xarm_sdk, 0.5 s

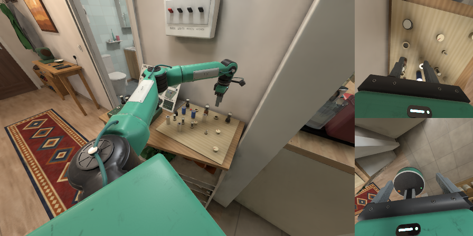R 551 -186 250, 0 0 -100, 0 -100 0, 110. L 697 404 162, 0 0 -100, -95 -32 0, 49. Base. Head 52 40. Camera 109 68 564, 47 60 -64, 79 -62 0
right.set_servo_cartesian([551.1, -186.3, 249.9, 179.9, 0.1, 0.0])
right.set_gripper_position(850)
left.set_servo_cartesian([697.5, 403.5, 162.1, 179.8, -0.1, -71.3])
left.set_gripper_position(375)
base.move(0.0, 0.0, 0.0)
head.move(51.9, 39.9)

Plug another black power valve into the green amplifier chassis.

right.set_servo_cartesian([551.1, -187.2, 249.7, 179.9, 0.1, 0.0])
left.set_servo_cartesian([757.4, 334.3, 131.7, 180.0, -0.4, -72.1])
base.move(0.1, 0.0, 0.0)
